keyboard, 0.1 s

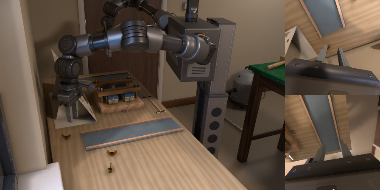R -211 498 1712, 0 100 0, -34 0 94, 44. L -270 538 944, 0 100 1, -26 1 -97, 34. Base. Camera 661, 1 42 91, 100 -2 0

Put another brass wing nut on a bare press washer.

L> a10 f12 w6 q3
